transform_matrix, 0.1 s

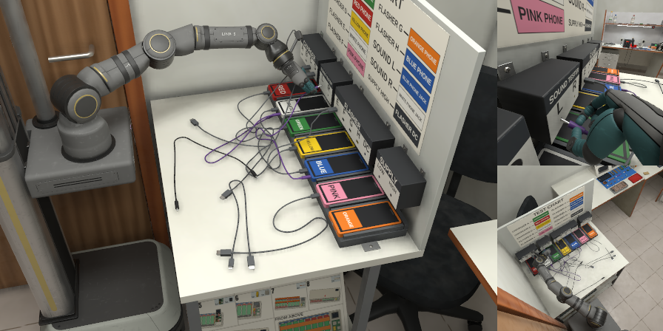R 731 22 914, 65 -3 -76, -7 -100 -2, 0, tips 14 29 91, 16 45 92, 6 38 54. Base. Camera 253 -1234 1760, 16 74 -65, 97 -22 -1
matrix: 0.753 -0.066 0.655 0.731 -0.061 -0.998 -0.030 0.022 0.655 -0.017 -0.755 0.914; gripper: 0.000; thumb: 0.014 0.029 0.091; index: 0.016 0.045 0.092; middle: 0.006 0.038 0.054
base: 0.000 0.000 0.000

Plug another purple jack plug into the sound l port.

matrix: 0.753 -0.065 0.655 0.733 -0.060 -0.998 -0.030 0.023 0.656 -0.017 -0.755 0.914; thumb: 0.015 0.034 0.089; index: 0.017 0.040 0.090; middle: 0.006 0.037 0.055
